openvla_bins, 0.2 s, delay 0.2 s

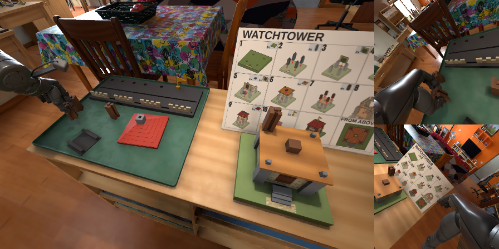R 476 -19 129, 6 67 74, -5 -74 67, 96, tips 15 -12 123, 21 106 124, 4 106 125, -13 107 122, -28 104 102. L -415 -60 543, 5 66 75, 44 65 -61, 18, tips 15 -29 124, 24 -63 125, 6 -62 125, -10 -41 57, -22 -41 52. Base. Camera 419, -6 -66 -74

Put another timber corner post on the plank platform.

128 128 128 128 128 128 255 128 128 128 128 128 128 128 128 128 128 128 128 128 128 128 162 127 114 129 148 149 9 128 128 128 128 128 128 128 128 128 127 127 128 128 128 128 128 128 128
